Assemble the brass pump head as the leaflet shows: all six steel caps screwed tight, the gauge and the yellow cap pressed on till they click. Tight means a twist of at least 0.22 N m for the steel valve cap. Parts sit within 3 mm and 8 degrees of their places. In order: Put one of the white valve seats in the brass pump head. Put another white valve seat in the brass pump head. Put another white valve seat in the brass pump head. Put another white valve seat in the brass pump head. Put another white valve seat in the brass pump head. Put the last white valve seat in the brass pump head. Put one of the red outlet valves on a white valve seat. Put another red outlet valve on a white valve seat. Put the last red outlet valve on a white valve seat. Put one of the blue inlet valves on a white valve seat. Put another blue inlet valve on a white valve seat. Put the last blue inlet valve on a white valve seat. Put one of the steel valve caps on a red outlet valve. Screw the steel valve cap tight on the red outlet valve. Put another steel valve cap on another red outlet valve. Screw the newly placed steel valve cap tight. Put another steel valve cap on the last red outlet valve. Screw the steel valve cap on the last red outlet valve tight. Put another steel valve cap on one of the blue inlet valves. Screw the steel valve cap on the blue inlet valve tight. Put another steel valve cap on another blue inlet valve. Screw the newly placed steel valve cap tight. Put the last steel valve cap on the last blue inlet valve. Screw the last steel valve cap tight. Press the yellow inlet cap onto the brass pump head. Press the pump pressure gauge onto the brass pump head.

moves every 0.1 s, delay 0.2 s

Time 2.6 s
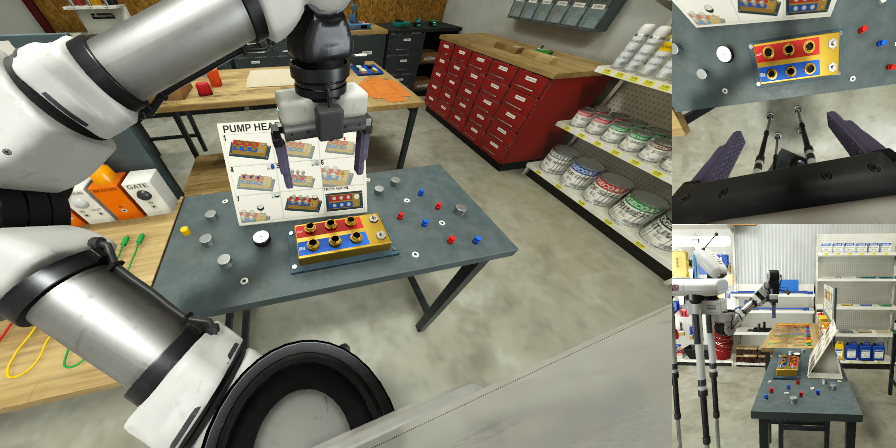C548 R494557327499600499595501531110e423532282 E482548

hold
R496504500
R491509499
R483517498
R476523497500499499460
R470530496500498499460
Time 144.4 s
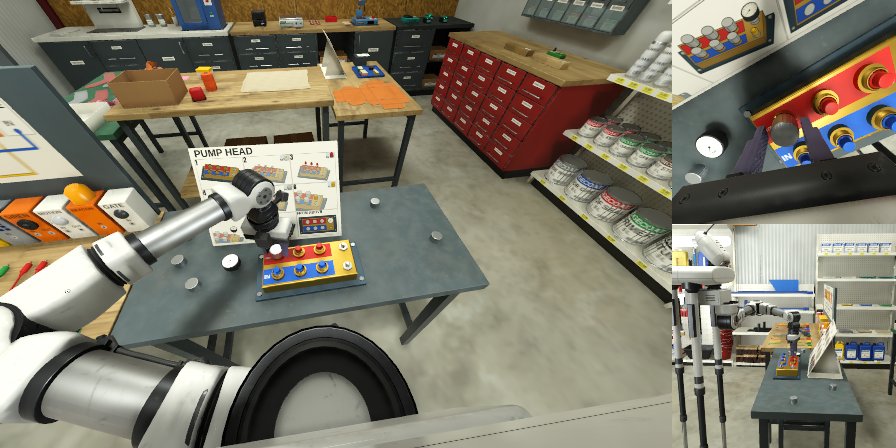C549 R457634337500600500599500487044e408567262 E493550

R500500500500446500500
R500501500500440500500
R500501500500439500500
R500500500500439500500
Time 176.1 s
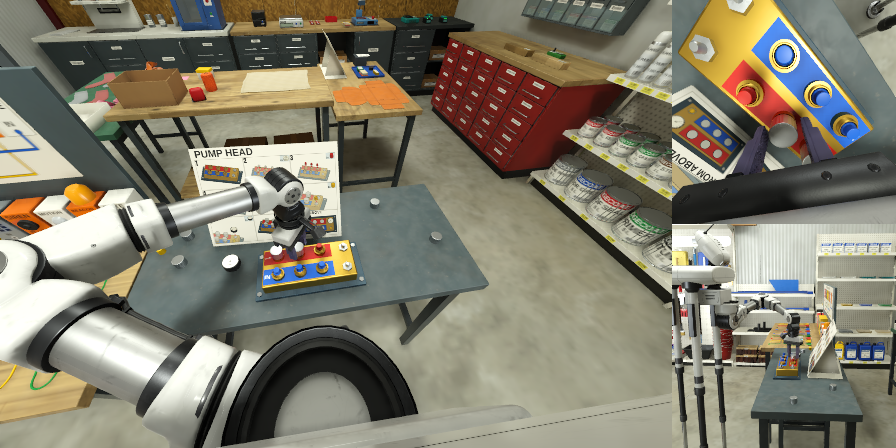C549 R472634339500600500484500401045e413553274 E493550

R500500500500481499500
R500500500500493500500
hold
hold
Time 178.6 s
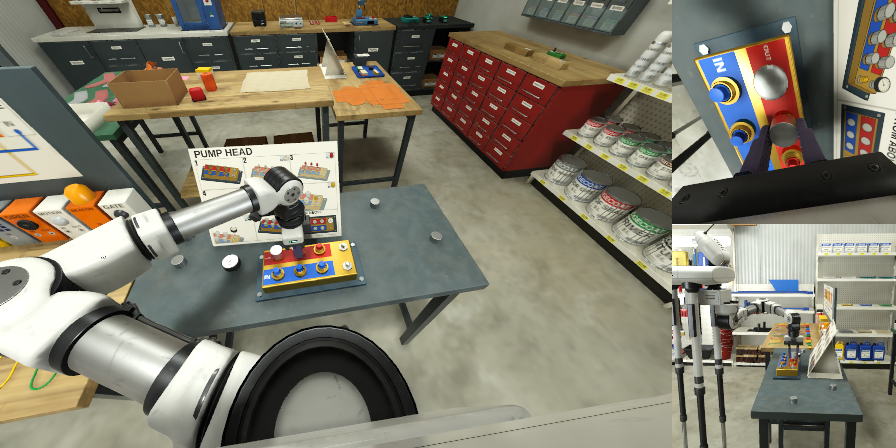C549 R472634339501600499505501600033e411564274 E493550

R499500499502562501500e498508497
R500500499501562500500
R500500499501562500500
R500500499501562500500
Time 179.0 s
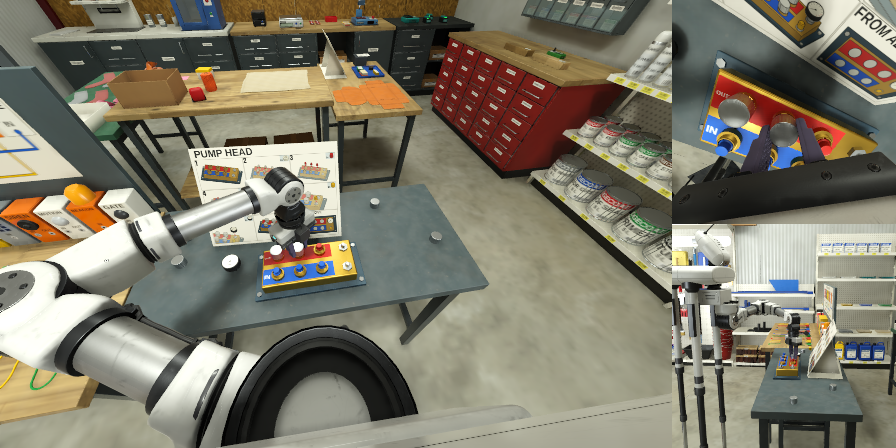C549 R472635339500600499581500558033e410567274 E493550

R500500499501559500512
R500500499500549500500
R500500499500534500500
R500500499500508500500
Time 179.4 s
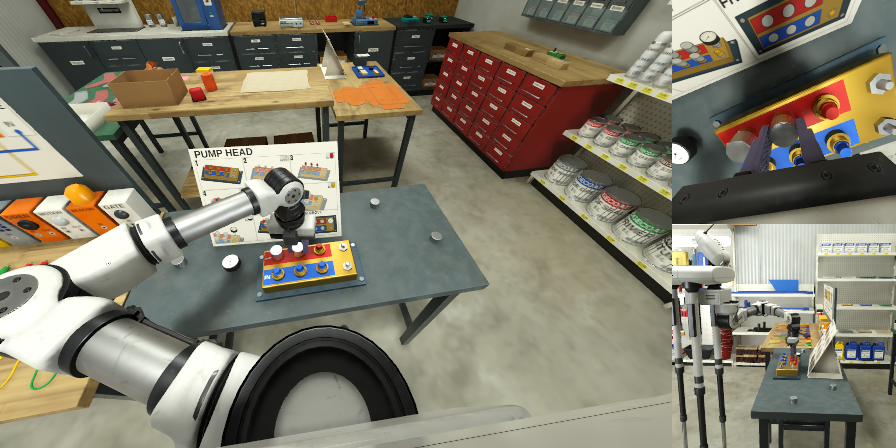C549 R472635339500600500598500480033e410568274 E493550

R500500500501482500500
R500500501500460500500
R500500500500446500500e499500499
R500500500500440500500
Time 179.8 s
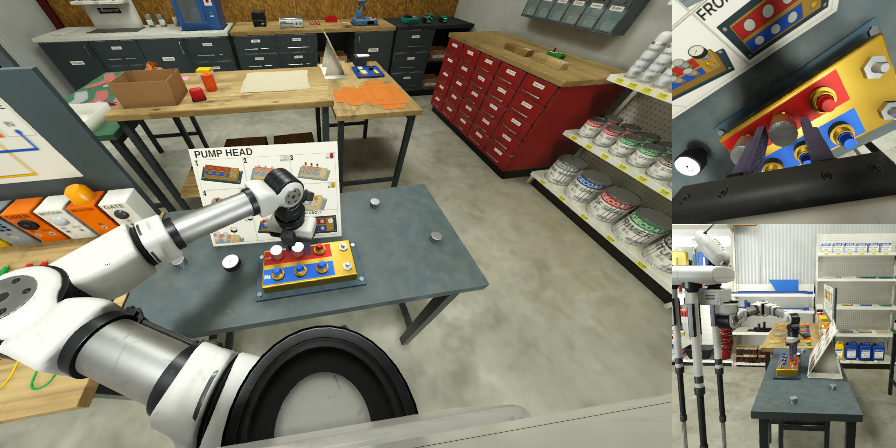C549 R472635339500600500600500497045e410567273 E493550

R500500500500439499500
R500500501500439499500
R499500500500439500500
R500500500500439500500
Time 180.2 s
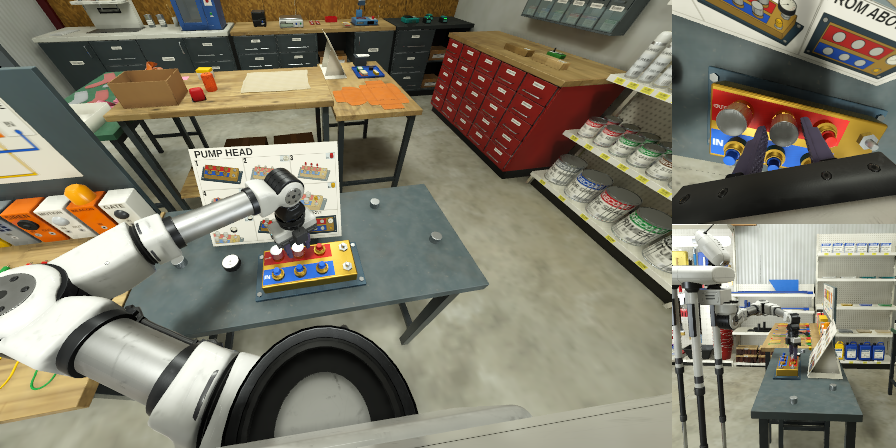C549 R472635339500600500565500576045e410566273 E493550

R500500500500439499500
R500500500500439499500
R500500500500439499500
R500500500500439500500e501497501
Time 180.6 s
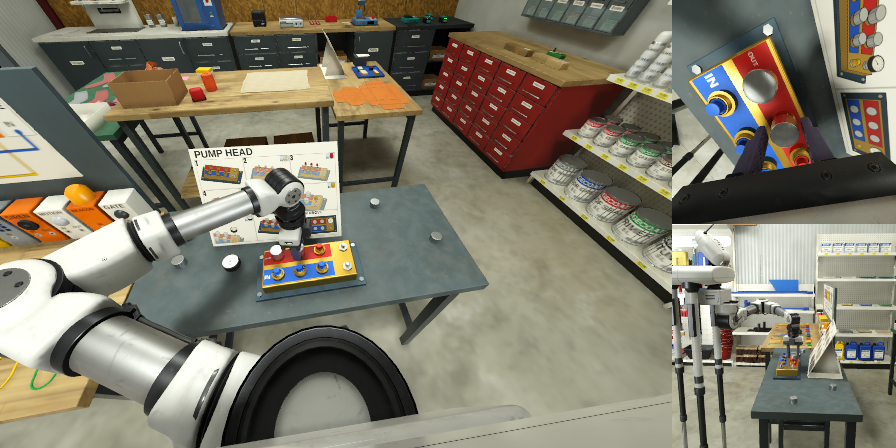C549 R472635339500600500482500598045e411564274 E493550

R500500500500439500500
R500500500500439499500
R500500500500439499500
R500500500500439500500
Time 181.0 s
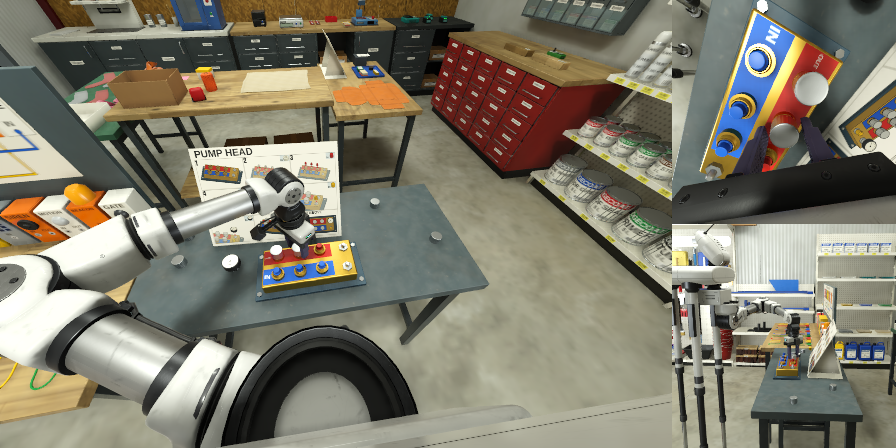C549 R472634339500600500412500547045e411562274 E493550

R500500500500439500500
R500500500500439500500
R500499500500442500500e501494500
R501499500500452499500
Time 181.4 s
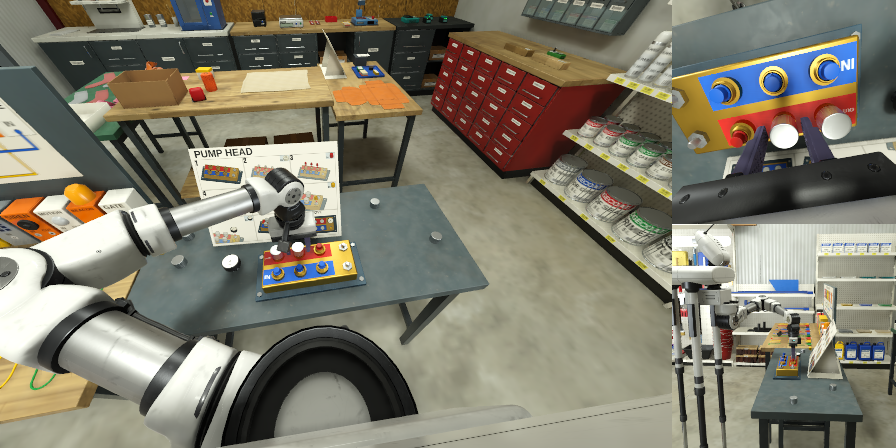C549 R472635339500600500408500460045e412558274 E493550

R500500500500465499478
R499500500500480500500
R500500500
hold
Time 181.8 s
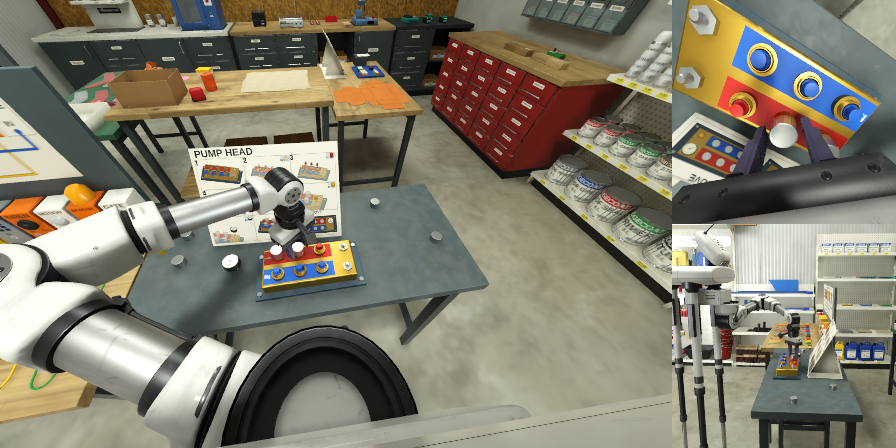C549 R472634339500600500442500419045e412556274 E493550

hold
hold
hold
hold
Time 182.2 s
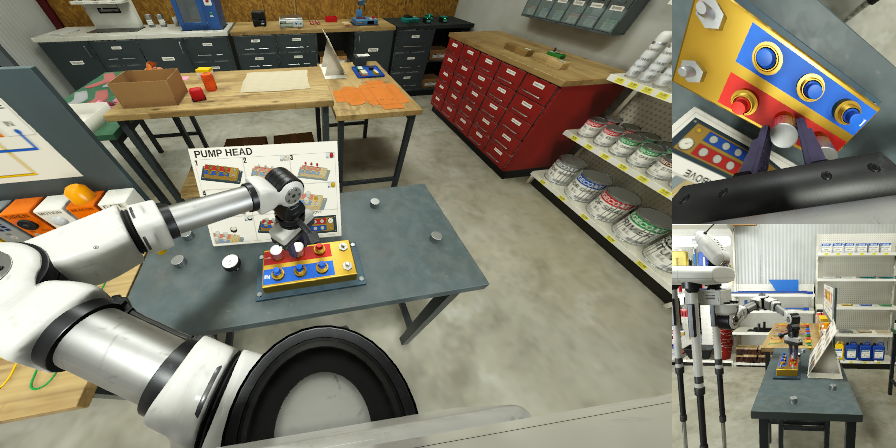C549 R472634339500600500442500418033e412556274 E493550

R499500500500511500500
R499500500500524500500
R499500500500537500500
R499500500500548501500
R500500500500553501500
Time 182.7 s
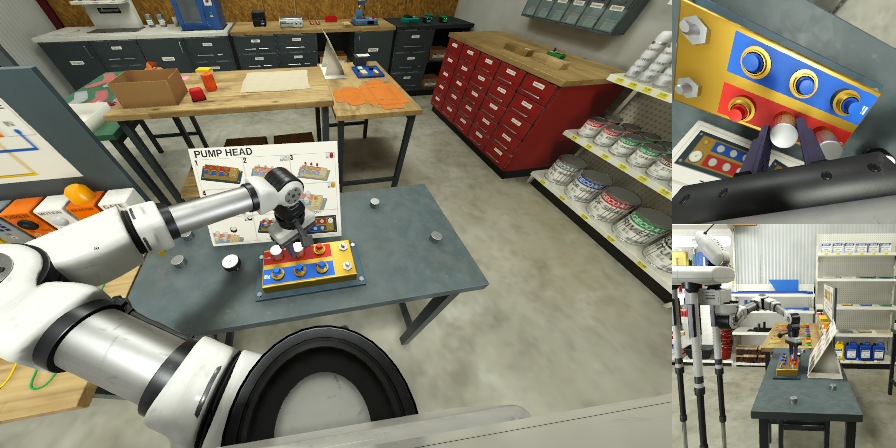C549 R472634339500600500420500440033e412558274 E493550

R500500500500554501500
R500500500500554501500
R500500500500554501500e498509500
R500500500500554501500
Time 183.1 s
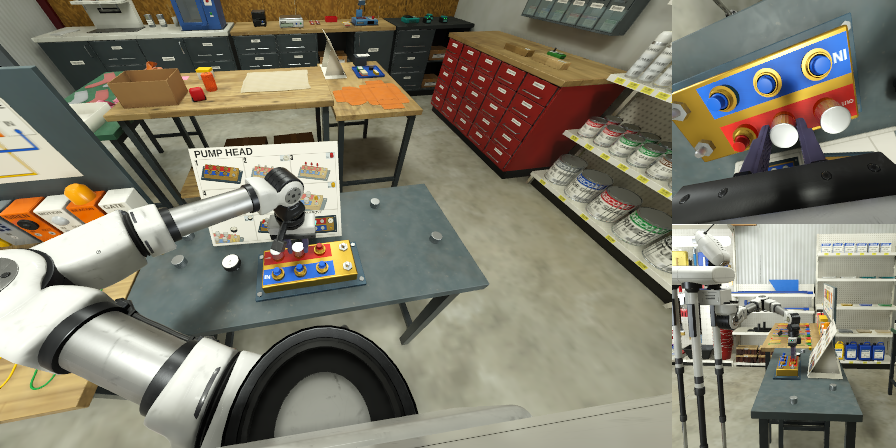C549 R472634339500600500401500515033e411560274 E493550

R500500500500554501500
R500500500500554501500
R500500500500554501500
R500500500501554501500
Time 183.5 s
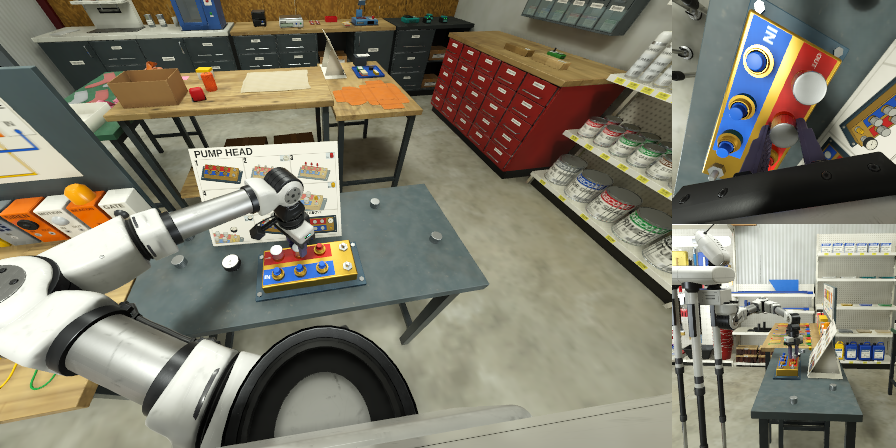C549 R472634339500600500441501581033e411563274 E493550

R501500500501554500500
R501500499501554500500
R501500499500553500500
R501500499500544501500
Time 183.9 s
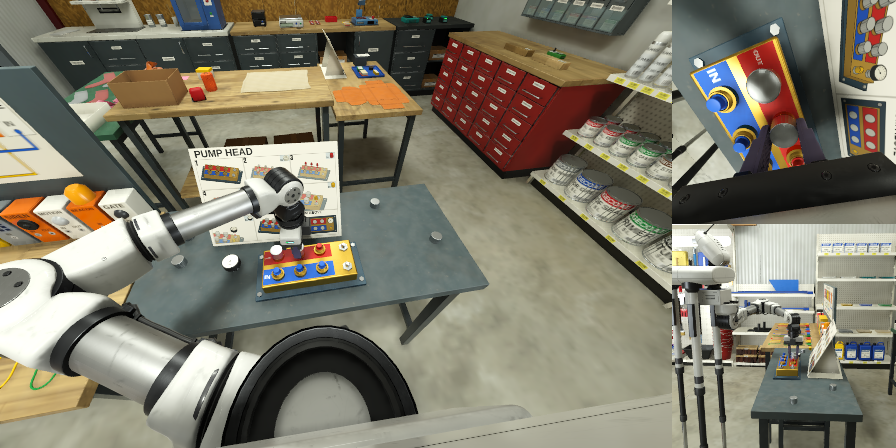C549 R472634339500600500516500599033e411565274 E493550

R501500499500532500500
R501500499500521500500
R500500499500514500500
R500500499500511500500
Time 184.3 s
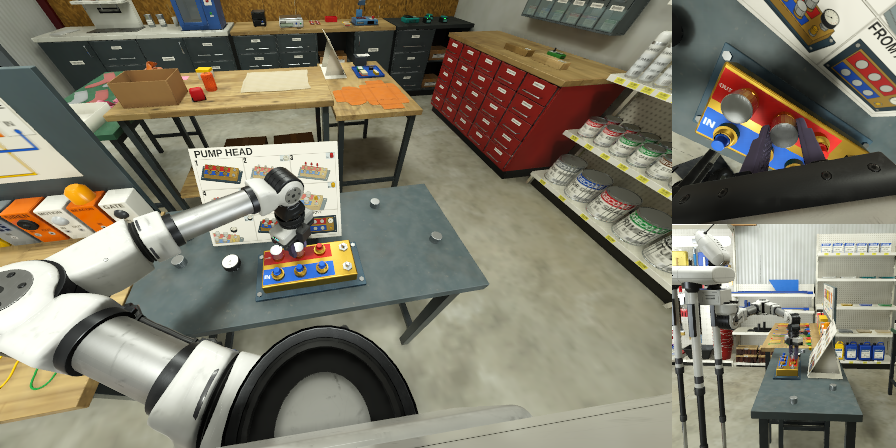C549 R472634339500600500562500579033e411565274 E493550

R500500499500510500500
R501500499500510500500
R501500499500511500500
R500500499500511500500
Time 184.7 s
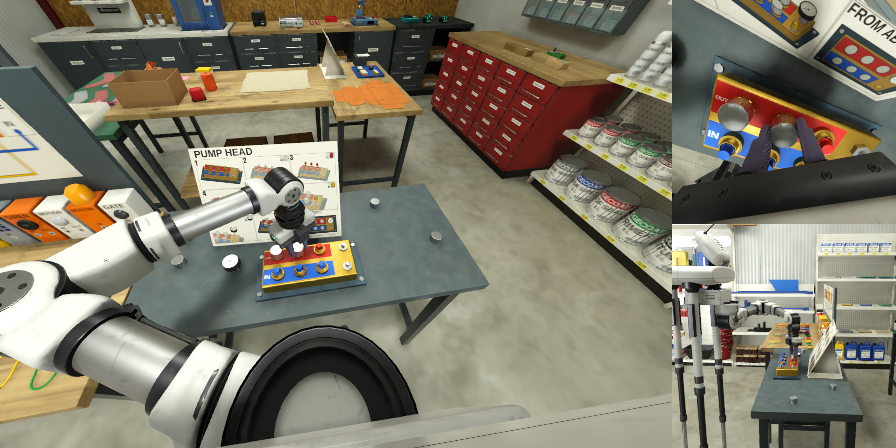C549 R472634339500600500573500568033e410566274 E493550

R500500499500510500500
R500500499500510500500
R500500499500511500500
R500500499500511500500
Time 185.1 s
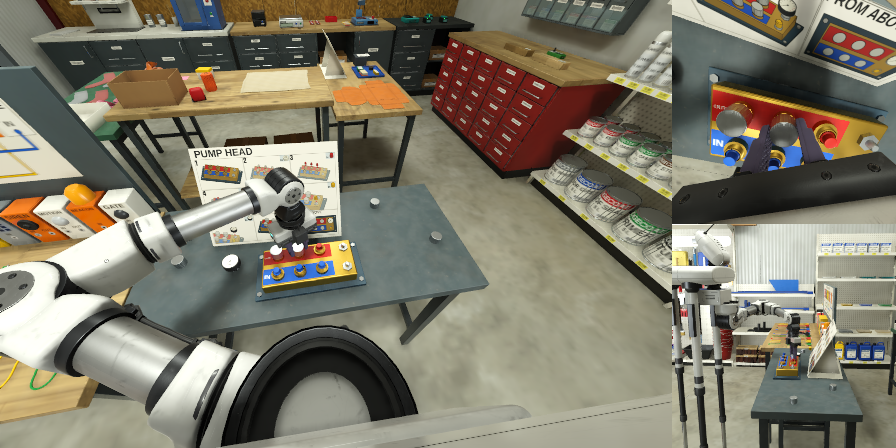C549 R472634339500600500583500556033e410566274 E493550

R500500499500511500500
R500500499500509500500
R500500499500506500500
R500500500500499500500
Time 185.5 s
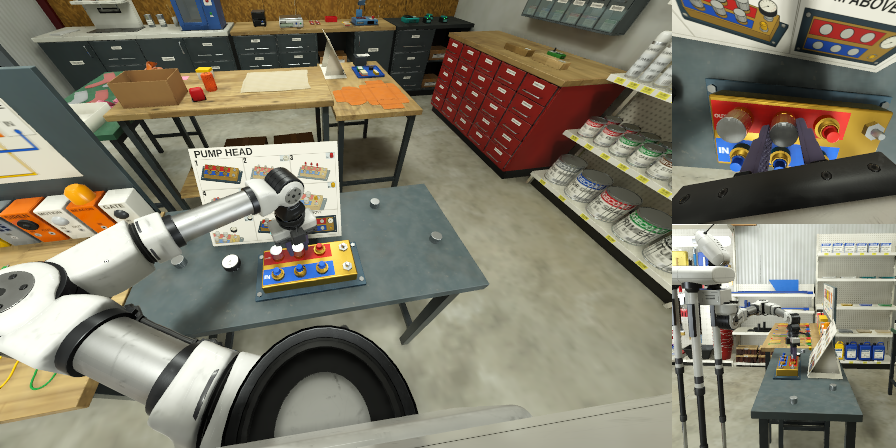C549 R472634339500600500589500545033e410566274 E493550

hold
hold
hold
hold
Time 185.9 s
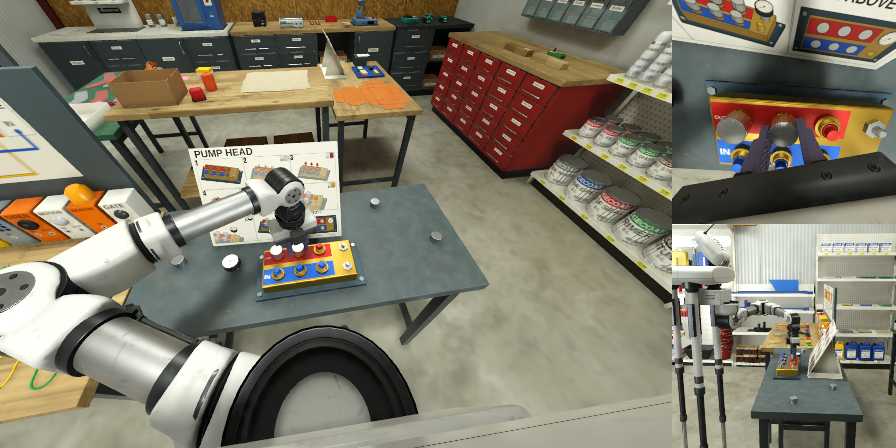C549 R472634339500600500589500545032e410566274 E493550

R500500500500499500514
hold
hold
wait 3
R500499500500500500504
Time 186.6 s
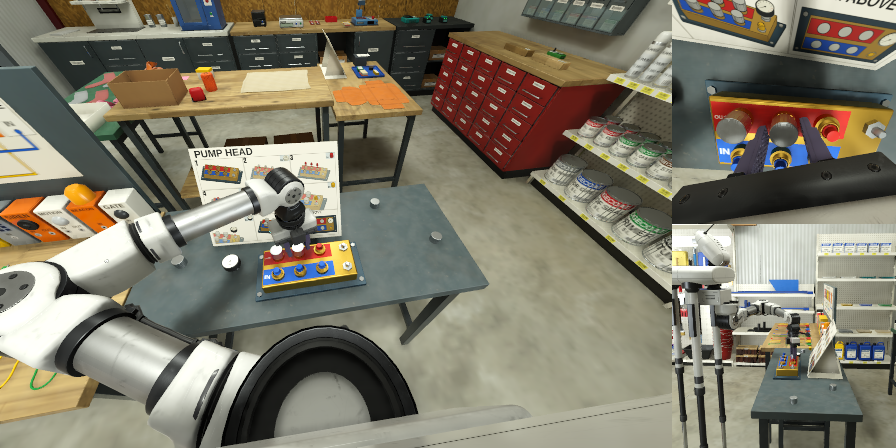C549 R472634339500600500589500545046e410566274 E493550

R500493500
R501484500500499500500
R508476504500492500500
R517472508500483500500
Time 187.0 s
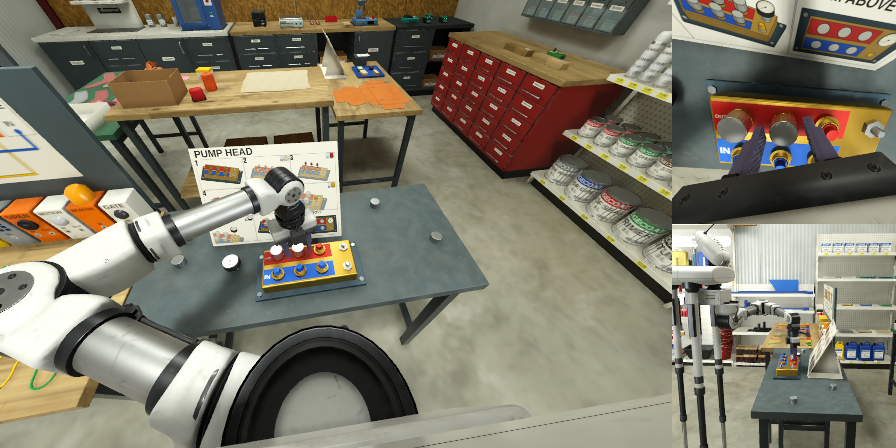C549 R472632339500600500589500545050e411564273 E493550

R530479515500475500500
R541490520500468499500
R547500523500465499500
R547506524500464499500
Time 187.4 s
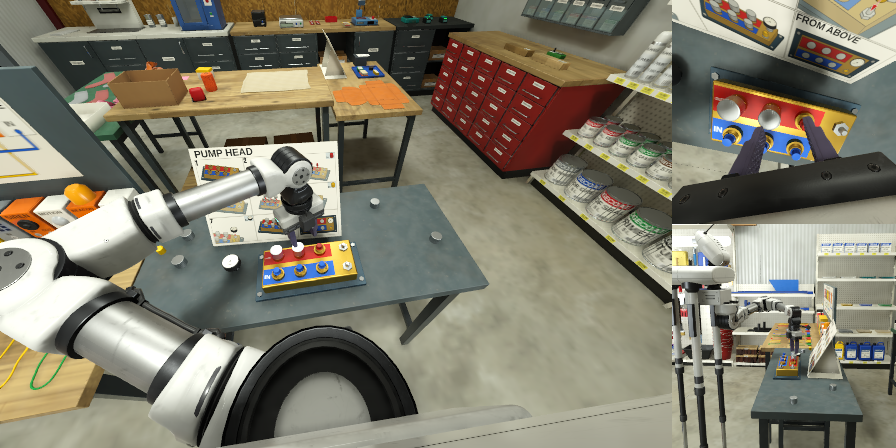C549 R481623344500600500573500568050e416558285 E493550

R545509525500464500500
R544510528500464500500
R542510531501464499500
R539510534501464499500
